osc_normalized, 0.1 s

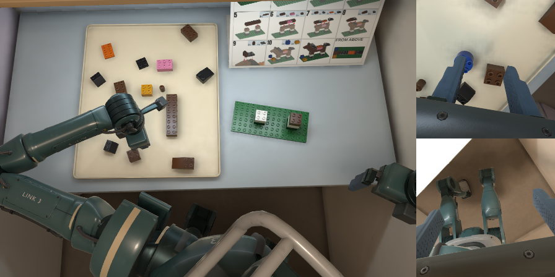R 316 -169 376, 0 0 -100, 0 -100 0, 110. L 272 370 87, 2 0 -100, -69 -72 -1, 48. Base. Camera 112 84 1028, 24 12 -96, 45 -89 0

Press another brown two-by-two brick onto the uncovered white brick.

[0.000, 0.000, 0.000, 0.000, 0.000, 0.000, -1.00, -0.081, 0.020, -0.036, -0.002, -0.007, 0.016, 0.14, 0.000, 0.000, 0.000]
